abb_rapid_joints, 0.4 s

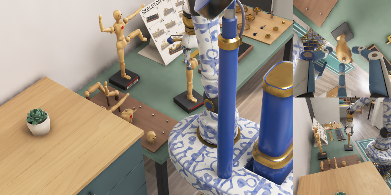R joints 8 11 -35 120 9 53 30, 350 -231 968, -2 2 -100, 20 -98 -3, 56, tips 0 -36 146, 32 19 147, -31 17 146. Torso joints 510. Base. Camera -543 1024 2121, 52 -55 -65, -77 -63 -8
MoveAbsJ [8.4,10.7,-35.3,119.9,8.7,52.7,29.8], vmax, fine, tool0;
g_MoveTo 56.4;
Set_thumb [0.0,-36.3,146.4];
Set_index [31.6,18.5,146.8];
Set_middle [-31.1,17.5,146.2];
Set_torso [510.5];
Set_base [0.0,0.0,0.0];

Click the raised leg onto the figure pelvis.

MoveAbsJ [5.1,4.9,-34.3,112.2,4.7,64.5,33.5], vmax, fine, tool0;
g_MoveTo 57.6;
Set_thumb [0.0,-36.8,146.5];
Set_index [32.5,18.7,146.7];
Set_middle [-32.1,18.3,146.3];
Set_base [-0.1,0.0,0.0];
